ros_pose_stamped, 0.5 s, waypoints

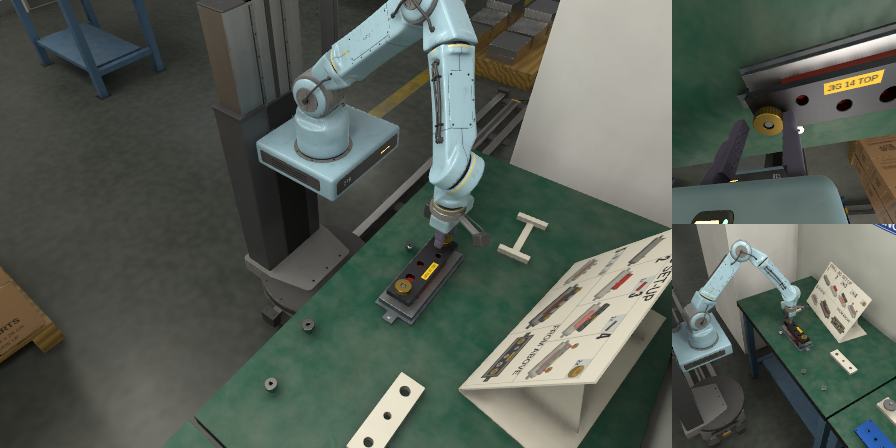R 530 -167 893, -1 0 -100, -4 -100 0, 41. Base. Camera 787 -809 1630, -45 53 -72, 78 63 -2
pose: {position: {x: 0.5298, y: -0.1666, z: 0.8933}, orientation: {x: 1.000, y: -0.020, z: -0.004, w: 0.002}}
gripper: {position: 0.0412}
base: {forward: 0.0000, left: 0.0000, turn_left: 0.000}

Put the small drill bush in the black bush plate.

pose: {position: {x: 0.5048, y: -0.1759, z: 0.9110}, orientation: {x: 0.999, y: 0.035, z: -0.004, w: 0.003}}
gripper: {position: 0.0314}
base: {forward: 0.0000, left: 0.0001, turn_left: 0.000}
